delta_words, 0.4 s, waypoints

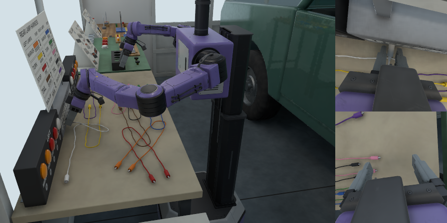R -270 506 1602, -42 91 -8, -18 0 98, 94. L -416 580 1034, -49 87 -10, -19 0 98, 23. Base. Camera 626, 0 46 89, 100 0 0

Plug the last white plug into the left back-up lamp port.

R right 0 L right 6 up 8 B500500500
